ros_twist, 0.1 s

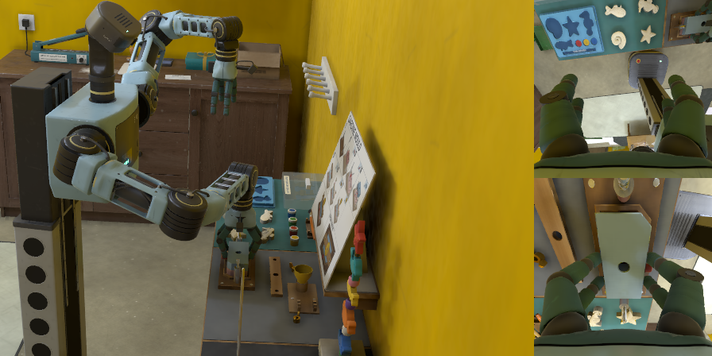R 421 2 56, 1 1 -100, -99 -13 -1, 53, tips 19 -33 131, 19 36 131, -19 36 131, -19 -34 131. L 316 292 371, 0 0 -100, 0 -100 0, 112, tips 19 66 131, 19 -66 131, -19 -66 131, -19 66 131. Base. Camera 639 -1681 1011, -8 91 -40, 99 12 6

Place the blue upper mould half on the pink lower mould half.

right_twist: {linear: {x: 0.019, y: -0.009, z: 0.103}, angular: {x: 0.00, y: 0.00, z: 0.00}}
right_gripper: {position: 0.065}
right_thumb: {thumb_x: -0.007, thumb_y: -0.050, thumb_z: 0.001}
right_index: {index_x: 0.000, index_y: 0.043, index_z: -0.001}
right_middle: {middle_x: 0.000, middle_y: 0.041, middle_z: 0.000}
right_ring: {ring_x: 0.000, ring_y: -0.052, ring_z: 0.000}
left_twist: {linear: {x: 0.000, y: 0.000, z: 0.000}, angular: {x: 0.00, y: 0.00, z: 0.00}}
left_gripper: {position: 0.112}
left_thumb: {thumb_x: 0.000, thumb_y: 0.000, thumb_z: 0.000}
left_index: {index_x: 0.000, index_y: 0.000, index_z: 0.000}
left_middle: {middle_x: 0.000, middle_y: 0.000, middle_z: 0.000}
left_ring: {ring_x: 0.000, ring_y: 0.000, ring_z: 0.000}
cmd_vel: {linear: {x: 0.000, y: 0.000}, angular: {z: 0.00}}
